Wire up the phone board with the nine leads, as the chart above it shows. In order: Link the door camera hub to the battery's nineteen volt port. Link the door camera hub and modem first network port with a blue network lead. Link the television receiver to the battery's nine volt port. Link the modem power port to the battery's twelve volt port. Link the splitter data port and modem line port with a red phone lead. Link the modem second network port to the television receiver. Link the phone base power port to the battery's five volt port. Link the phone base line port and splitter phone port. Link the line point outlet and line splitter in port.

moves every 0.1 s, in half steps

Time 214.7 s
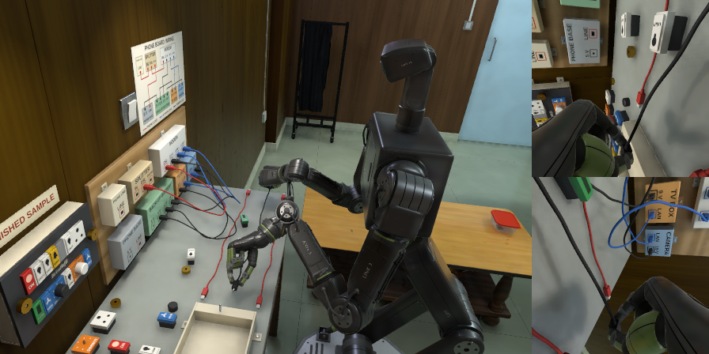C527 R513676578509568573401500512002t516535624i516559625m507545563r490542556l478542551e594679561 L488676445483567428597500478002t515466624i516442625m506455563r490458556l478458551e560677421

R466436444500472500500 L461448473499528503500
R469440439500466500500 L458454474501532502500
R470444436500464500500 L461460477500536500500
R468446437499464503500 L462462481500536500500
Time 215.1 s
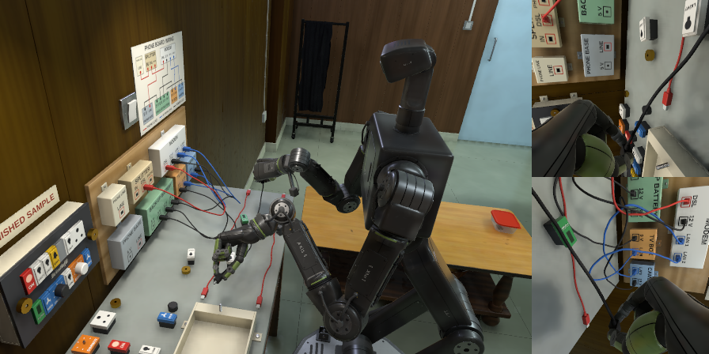C527 R505663565492567573401500489002t516535624i516559625m507545563r490542556l478542551e583677559 L479666440467567433590500456002t515466624i516442625m506455563r490458556l478458551e555673412

R466454431499464503500 L463464485500534500500
R465464425498468501500 L466468488500532500500
R460474418500470500500 L470470493501530502500
R456484411500472500500 L473472496501526502500
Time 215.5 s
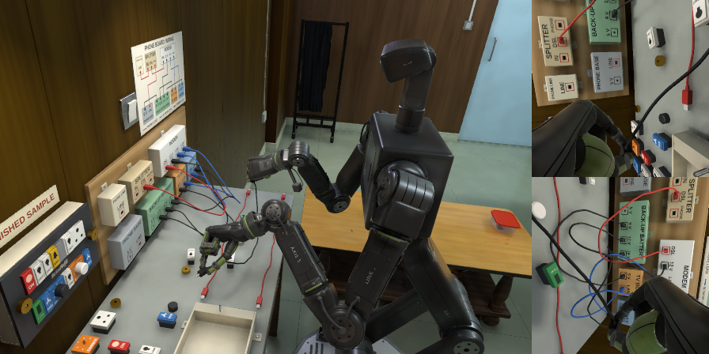C527 R496656549474568569406500465002t516535624i516559625m507545563r490542556l478542551e572675554 L470660437452567443577500436002t515466624i516442625m506455563r490458556l478458551e552668403

R454490408498474501500 L477474499500524500500
R454490408498474501500e455480479 L477476501500524500500
R454490408499474503500e448472496 L477476501500526500500
R455492410499476503500e442466504 L475476502500526500500
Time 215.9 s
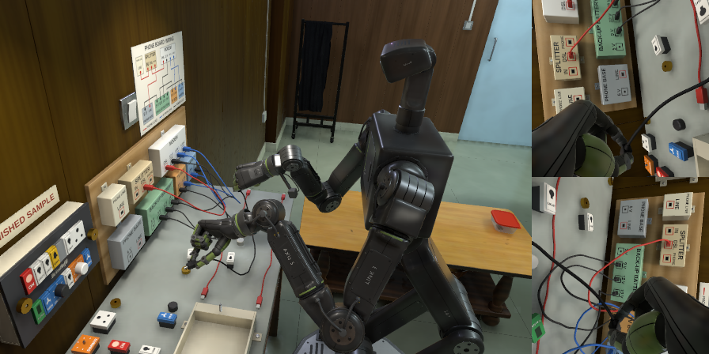C527 R486654531463568564413500450002t516535624i516559625m507545563r490542556l478542551e562670548 L465656438444567451565500424002t515466624i516442625m506455563r490458556l478458551e549663397

R455494410498476501500e441462505 L475474502500524500500
R453492408498474501500e442458498 L478476503500524500500
R453492408498474501500e444454496 L475474502501524502500
R454492408498474501500e444448496 L475476502499524503500
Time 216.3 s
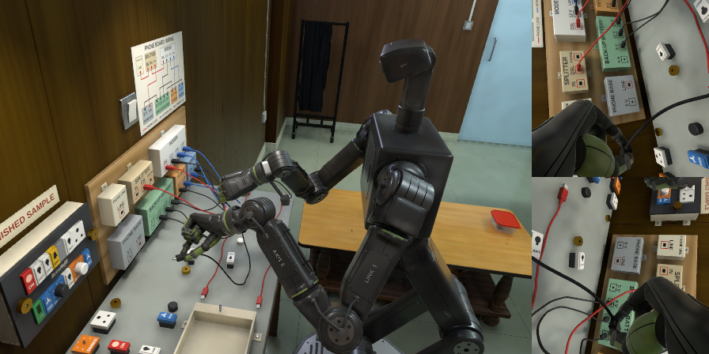C527 R474653508451568555425500433002t516535624i516559625m507545563r490542556l478542551e549661548 L458650438435567464548500413002t515466624i516442625m506455563r490458556l478458551e545658393

R455494410498474501500e441440499 L475476502498526501500
R453496415498474501500e442434503 L474478504500526500500
R446504432498472501500e450436508 L468488511500526500500
R439514451498470501500e461444515 L463500521500528500500
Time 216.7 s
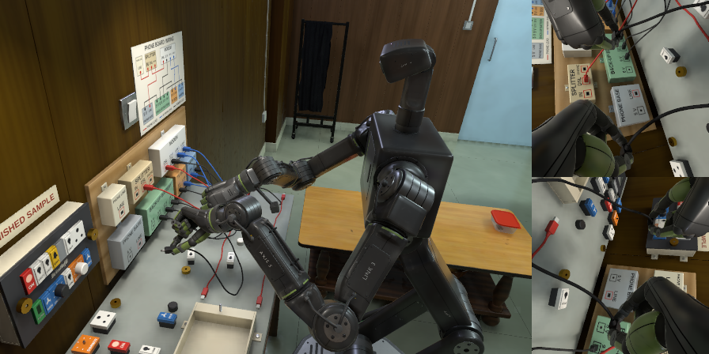C527 R462653489441568545440500420002t516535624i516559625m507545563r490542556l478542551e537648547 L451647439429566477531500405002t515466624i516442625m506455563r490458556l478458551e541652390

R431528477496466501500e475462521 L454516532500532500500
R423540496496464499500e488476521 L446530541500534500500
R420550512497462499500 L440542547501536502500
R419554523498462501500 L439548552501536502500
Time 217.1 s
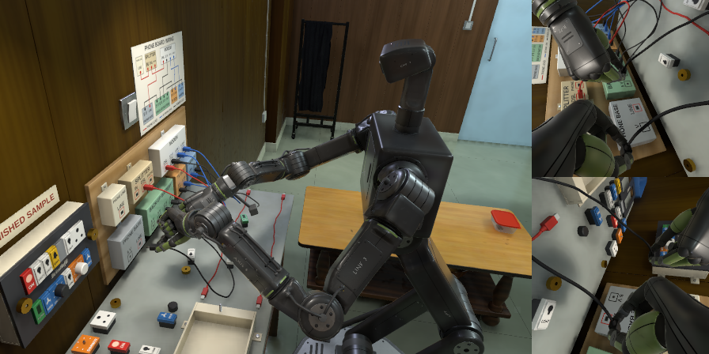C527 R448660485433568530458500409002t516535624i516559625m507545563r490542556l478542551e533641551 L441652447426567492510500400002t515466624i516442625m506455563r490458556l478458551e534650396

R427550535496468501500 L445550550500530500500
R441544543496474501500 L452550546500524500500
R459534554497482503500 L465552539499518503500
R476526561499490503500 L478554535499510503500
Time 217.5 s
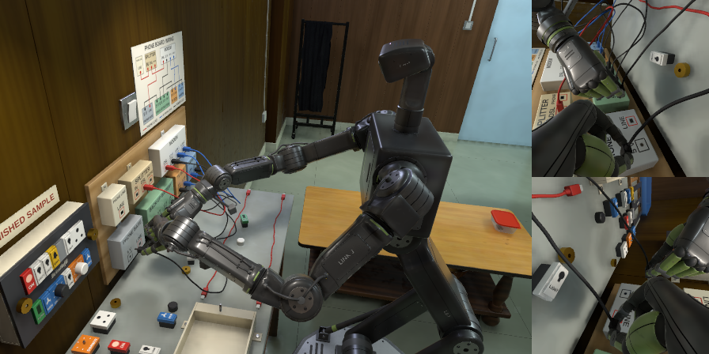C527 R433670491428568514479499402002t516535624i516559625m507545563r490542556l478542551e531637553 L429664458426567508489500401002t515466624i516442625m506455563r490458556l478458551e526649406

R490520558 L487548530
R496514552 L493542523
R500510538 L496530514500500500500t502485495i502512496r500499499
R502504525 L499518509
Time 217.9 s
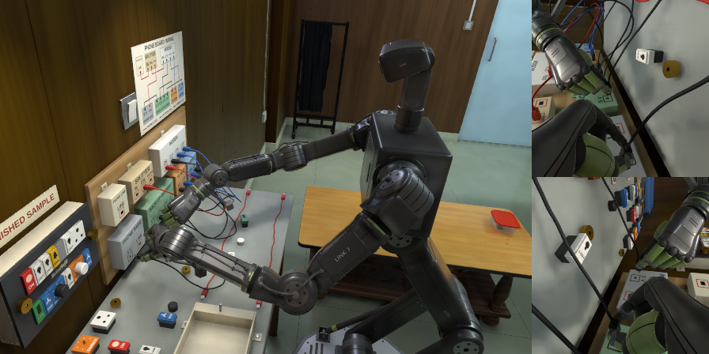C527 R430675503427568512482499402002t516535624i516559625m507545563r490542556l478542551e532637558 L426675464426567510486500401002t515466624i516442625m506455563r490458556l478458551e525651411

R502502512t503512496r500501500 L500506506
hold
hold
R504496501
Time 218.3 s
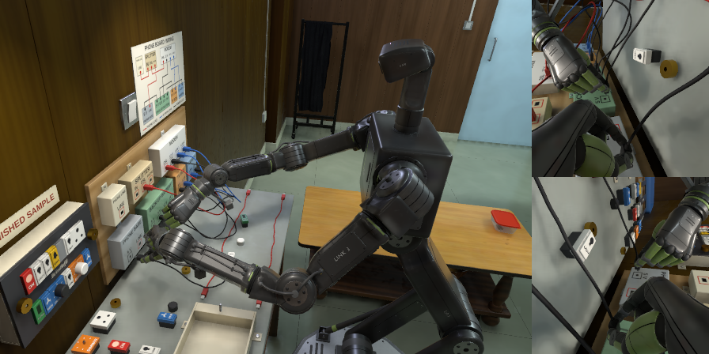C527 R430676505428568512482499402002t517535624i516559625m507545563r490543556l478542551e533637559 L425676464426567510486500401002t515465624i516441625m506455563r490457556l478458551e525651412

hold
hold
L504496501
R505496503
hold
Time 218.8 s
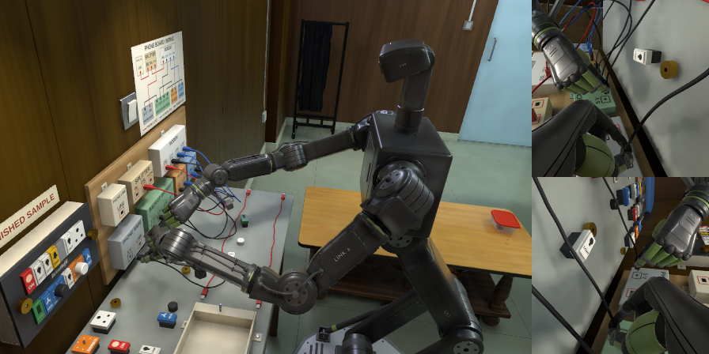C527 R430675505428568512482499402002t517535624i516559625m507545563r490543556l478542551e533638559 L425676464426567510486500401002t515465624i516441625m506455563r490457556l478458551e525652412

L503496501
hold
hold
R498496501500496500500 L497498503502502499500
R494496500501494502500 L493498504
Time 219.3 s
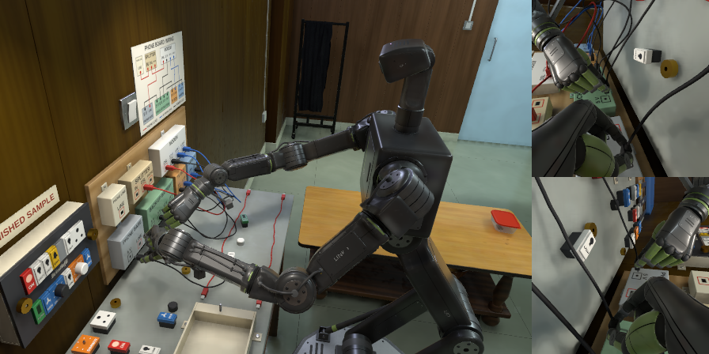C527 R429675505427568511484499401002t517535624i516559625m507545563r490543556l478542551e533637559 L425676464427567512485501401002t515465624i516441625m506455563r490457556l478458551e525651412

R492494501501494502500 L489498506501502497500
R492494501501494502500t500512496 L489500504501502497500
R492494501 L489496504
R494496502 L492498503
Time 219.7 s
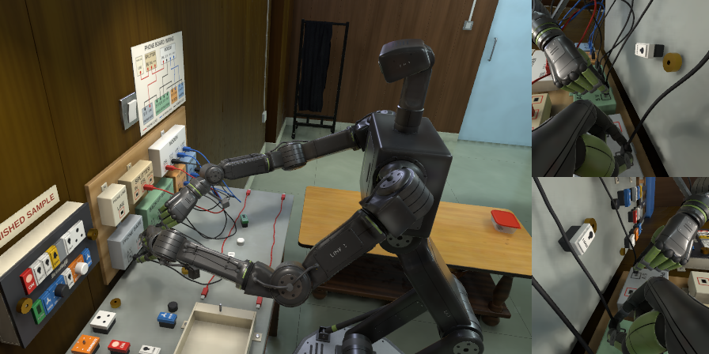C527 R427675505426567509487499401002t516535624i516559625m507545563r490543556l478542551e531636556 L422677465428568513484502401002t515465624i516441625m506455563r490457556l478458551e522649415

R496496501 L494496502
R497496503 L494496502
hold
R499498503
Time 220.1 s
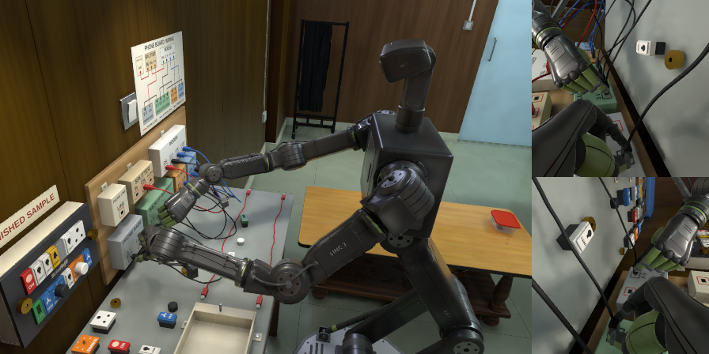C527 R426675505426567509487499401002t516535624i516559625m507545563r490543556l478542551e531635555 L421676465428568513484502401002t516465624i516441625m506455563r490457556l478458551e521648416

hold
hold
R501500504503502516500 L501500502503500516500
R501502504506502532500 L503502501504500532500
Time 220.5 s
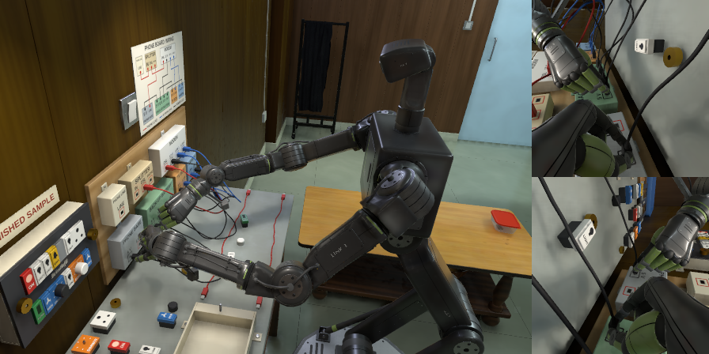C527 R426675505422561511486500401002t517535624i516559625m507545563r490543556l478542551e532636556 L421677465423562514483502401002t516465624i516441625m506455563r490457556l478458551e522649416

R503504503506500538500 L504504499506500538500
R503502503506500538500 L504500501507500540500
R503502503507500540500 L503502501507500540500
R503500503506500536500 L503502501506500536500
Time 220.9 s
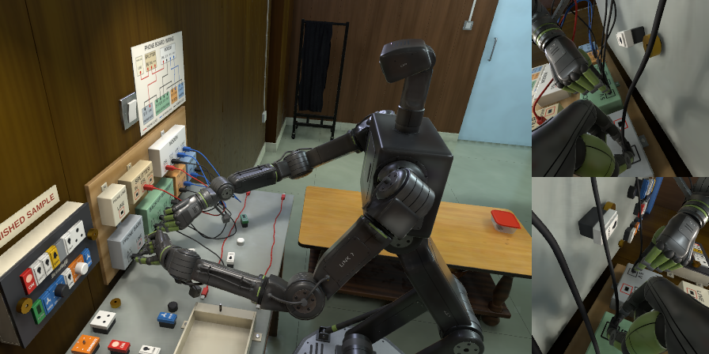C527 R426675505408537513486501401002t517535624i516559625m507545563r490543556l478542551e537645559 L421677465409538517483502402002t516465624i516441625m506455563r490457556l478458551e530658415

R503500503503500514500 L500500500503498514500
R501496502498500494500 L499496503498498494500
R499494503 L498496501497500491500
R501498504499500496500 L500498500
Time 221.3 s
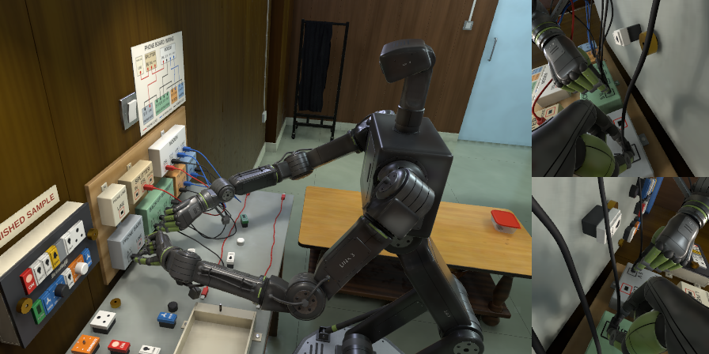C527 R426675505408537513486501401002t517535624i516559625m507545563r490543556l478542551e537646559 L421677465409538516483501401002t516465624i516441625m506455563r490457556l478458551e531659416

Lt500487495i502514495
hold
hold
hold
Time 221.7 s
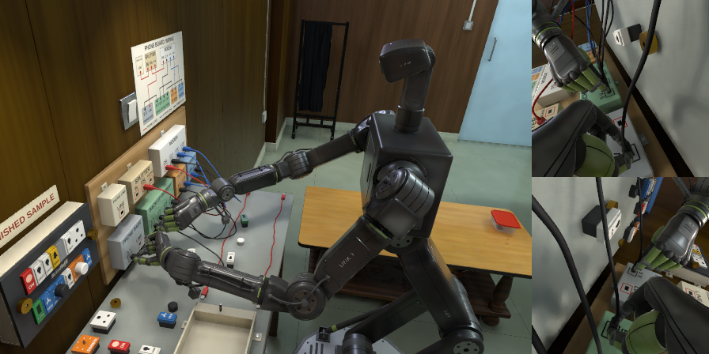C527 R426675505408538513486501401002t517536624i516559625m507545563r490543556l478542551e537645559 L421677465409538516483501401002t516465624i516441625m506455563r490457556l478458551e531659416

hold
hold
hold
Rt500519493i503479491m500500501l500500501 Lt502479492i504522491m500500501r500500501
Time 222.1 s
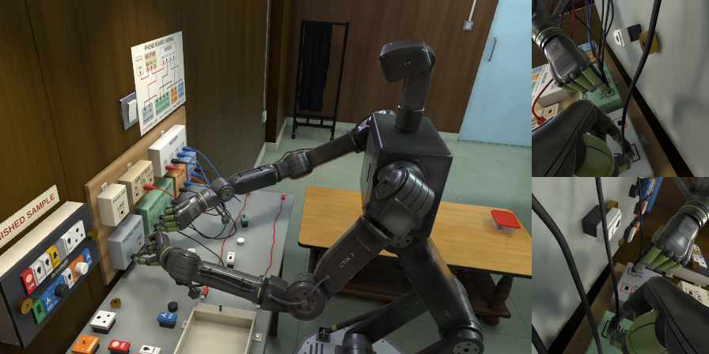C527 R426675505408538513486501401002t517536624i516559625m507545563r490543556l478542551e537645559 L421677465409538516483501401002t516465624i516441625m506455563r490457556l478458551e531659416

R501498504t502528487i505470485 L501496502499500498500t503470486i506530485
R499500504t502529486i506470484 L499496503t503469486i506531484
R496500506500498500500t503530486i506470484m500500499l501500500 L494496502500502500500r499500500
R494500506 L492498503m500500499
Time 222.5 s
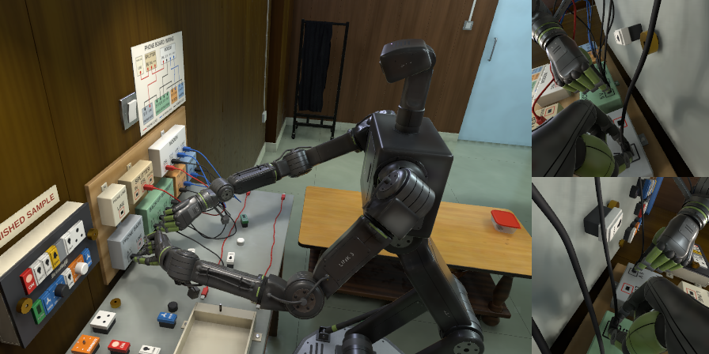C527 R425676505408538512487501401001t516536623i516559625m507545563r490543556l478542551e536644560 L420677465410539517482502402001t515464624i516442625m506455563r490457556l478458551e530658416

R491500509501498502500 L488498502500502500500t505469485
R487500511501498502500 L488498502500504500500
R487502511500496500500 L488498502
R485502513 L484500501500502500500
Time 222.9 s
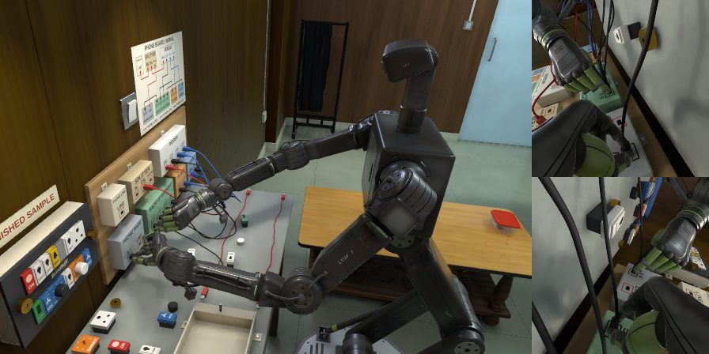C527 R424676506408537509490501400000t516537623i516559625m507545562r490543556l478542551e533637561 L419677465410540519480502402000t516463623i516441625m506455563r489457556l478458551e528657417

R481498513 L481500500
R480502515e513536475 L479500501501502502500t503471486r500499499
R482506516501500502500 L477500501
R482506516
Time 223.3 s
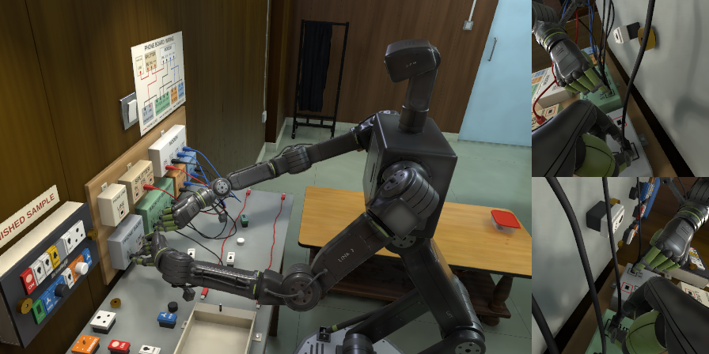C527 R424675506407537508491501400000t516538623i516560625m507545562r490543556l478542551e534640558 L419677465411539521478502403000t517463623i516441625m506455563r490457556l478458551e526655419

hold
hold
R491502509 L490498501
R499500504t502522491i504476490 L499496503t501478491i504525489
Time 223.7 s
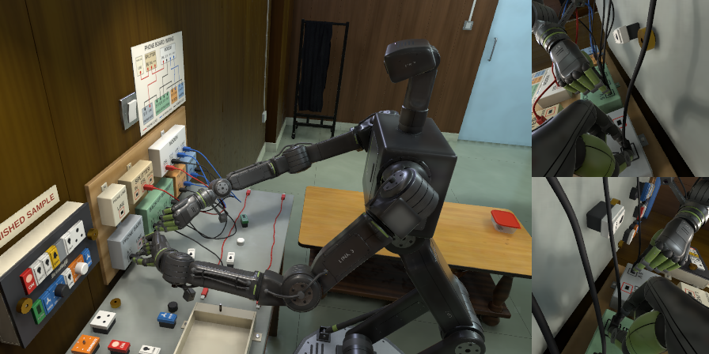C527 R424675506407537509491501400000t516538623i516560625m507545562r490543556l478542551e534640559 L419677465410539521478502402000t517463623i516441625m506455562r490457556l478458551e527656418

R501498504t500508497i501491497 L499496503t500492497i501509497
Rt500499500i500501500 L499496503498500501500t500501500i500499500
Rt500497500i500503500 Lt500503500i500497500
Rt500495500i500504500 Lt500504500i500495500
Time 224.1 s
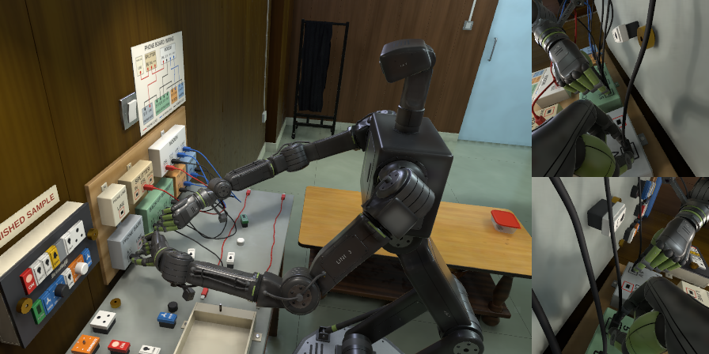C527 R423675506408537509490501400004t516536623i515564625m507545562r490543556l478542551e534639561 L418677465410539520478501402004t517466623i516438626m506455562r490457556l478458551e528656417

Rt499487501i500508500m500499505r500498503l501498502 Lt499512500i499490499m500501505r500502503l501502502
Rt499489501i500509500m500499506r500499503l500499503 Lt499511501i499491500m500501504r501504505l501502503
Ri500505500m500500506r500498506l501498506 Lt499507501i499495500m500502508r500501505l501502505
Rt500495501i500501500m500500506r500499504 Lm500500506r500500503
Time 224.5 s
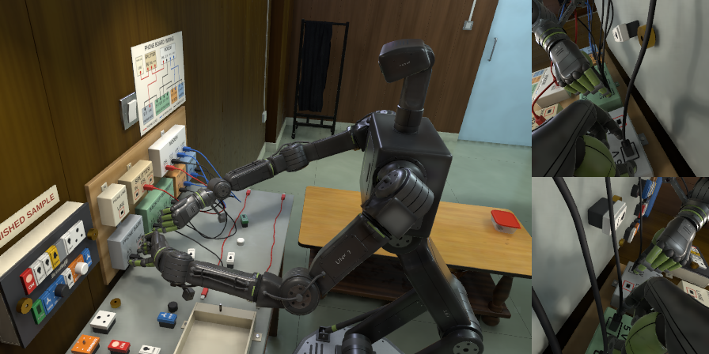C527 R423675506407537509490501400017t515526624i515572625m507544569r490541561l479540556e534639561 L419677465410539520478501402018t516477624i515429625m506457569r490459561l479461555e528656417

Rt500496501i500498500m500500505l500500503 Lt499500500m500500506r500500502
Rt500496501m500499504r500500502l500500502 Lt499500500m500500502r500500502l500500502
Rr500500502l500500502 Lm500500502r500500502
R505498503t500496500r500500502 Lr500500502l500500502
Rr500500502 Lm500499502r500500502
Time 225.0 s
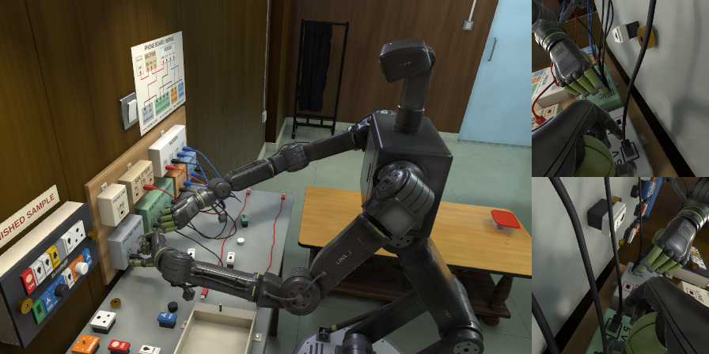C527 R423675506407537509490501400018t514524624i516570625m507543574r490541564l478539559e534639561 L419677465410539520478501402018t515477624i515429625m506457573r490459564l478461558e528656417

Lr500500502l501500502
Rt501496501r500499501
R509494501m499500501 L505496503r500501501
R513490502499500498500t502497501e503500509 L509492501
R525484498499500496500e511512515 L516484499499500496500
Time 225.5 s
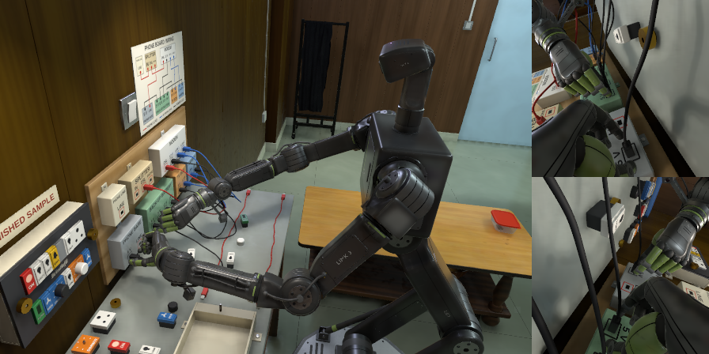C527 R424675506408537509490501400020t514522625i516570625m506543574r490540566l478539559e534639561 L419677465410539521478501402019t515477624i515429625m506456574r490460566l479461560e528657416

R534474495498500494500e520526516 L525476498497498492500
R551468489499502490500t500501499 L535470497497496486500
R565460487497504486500t499502499 L544466494496492482500
R580460486496506482500 L551464489495488479500
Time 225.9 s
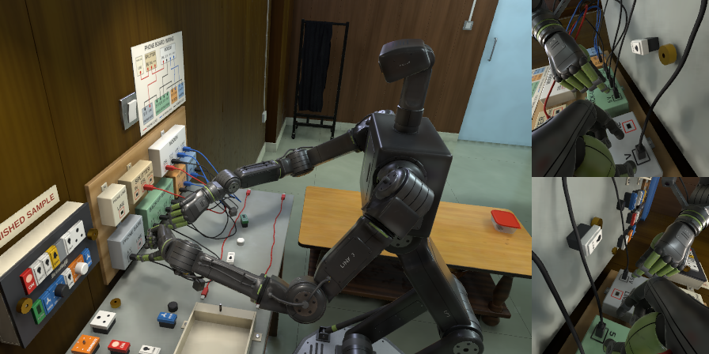C527 R434669504411544510489501401020t516522624i516570625m506543574r490540566l478539559e540647565 L426671464414548517482501402019t515477624i515429625m506456574r490460566l479461560e531657410

R592462484496506480500 L556466485496486474500
R597466489496510480500t500501500 L556470484496480476500
R603470493496516480500 L554476484497476478500t500499500i500501500
R605474499496522482500 L549486490498474482500
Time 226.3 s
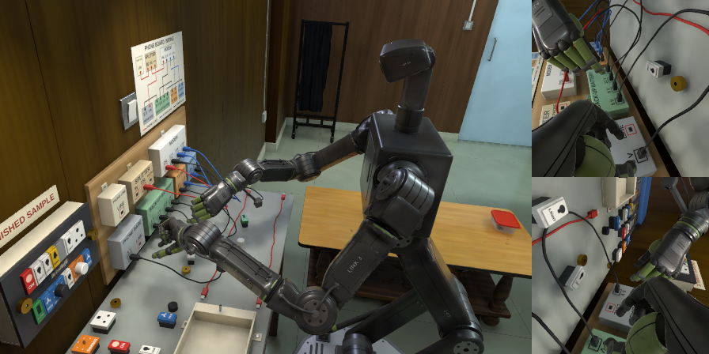C527 R455663502419557515481499402019t515523624i516570625m506543574r490540566l478539559e547653569 L438666460422562503496500400019t515476624i515429625m506456574r490460566l479461560e535656402

R604478508495526485500 L542490492500472487500
R596482521495530485500 L537498496500470494500t500495499i500505499m500500499r500500499l500500499
R585488533496532487500 L532502500499468498500t500499500i500501500m499500500r500499500l500500499
R569494549499534492500 L530504503500466500500t500496499i500504499m500500499
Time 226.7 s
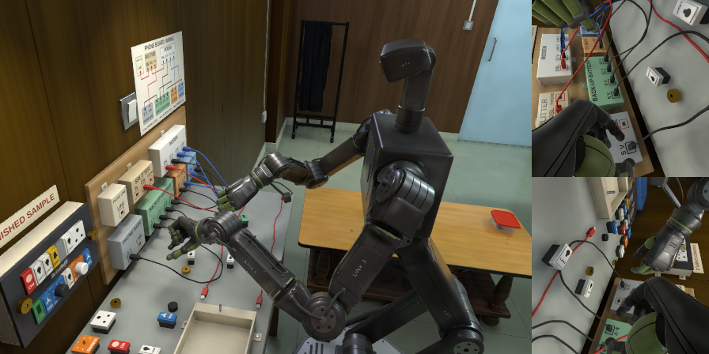C527 R473660505429565527464498407019t515523624i516570625m506543574r490540566l478539559e555660569 L445665458426567488515499401014t515474624i515432625m506456574r490460565l479461559e540660402

R554500566500536494500 L530504503500466500500t500501500i500499500m500500501r500500501l500500501e524536534
R542502576499536496500 L530504501500466500500t500497500i500503500m500500499r500500499l500499500
R535506585501536497500 L530506501500466500500t500502501i500498501m500500501r500501500l500500501
R530508589502538499500 L528504501500466500500t500495499i500505499m500500499r500500499l500500499
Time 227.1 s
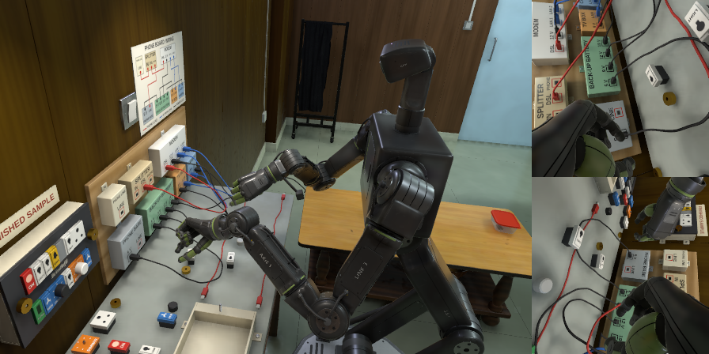C527 R485660523442568546438499422019t515523624i516570625m506543574r490540566l478539559e563664574 L452667457433567468542500409013t515472624i515433625m506457574r490460565l479461559e545667409

R528508590502538499500 L528506501500466500500t500501500i499500500m500500501r500500501l500501500
R527508588502538499500 L529506499500466500500
R525508587502540499500 L529506499498464501500t500502501i500498501
R520512584499538498500t500505499i500495499m500500499r500500499 L527504499498464501500
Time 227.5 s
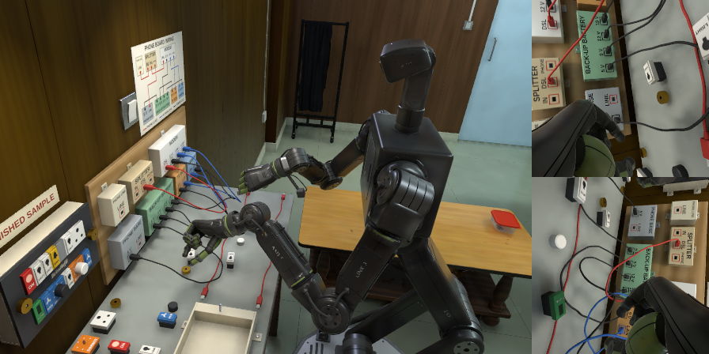C527 R492662543457567561418499443019t515523624i516570625m506543574r490540566l478539559e570665579 L458669456443567452564500423013t515473624i515433625m506457574r490460566l478461559e549672418

R515516583499538498500t500499500i499500500m501500500r500500501 L527506499500466500500i500501500
R509520583502538499500t500508499i500492499m500500499r500500499l501500499 L523510499500466500500
R504522581502538499500t500500501i500500501m500500501r500500501l501500500 L518516498500466500500e506506532
R501524580502538499500t500507499i501493499m500500499r500501499 L515522499500466500500e495500516
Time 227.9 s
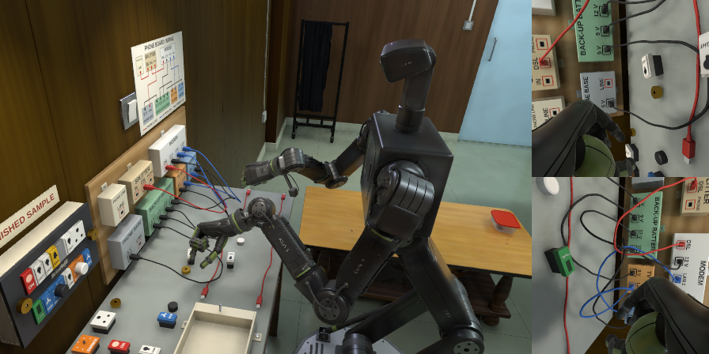C527 R494666561476568570405500468011t515528624i515565625m506543574r490540565l479539559e576666582 L464671456457567440581500442013t515473625i515433625m506457574r490460566l478461559e551674426

R499526580502538499500t500498500i500501500m500500501r500500501 L512526498498466501500e489496510
R499528578502538499500t500499500i499501500 L510528499498466501500e485494511
R496528577500538500500 L509530501500466500500e484494514
R491536575500536500500 L509532501500468500500e491498522
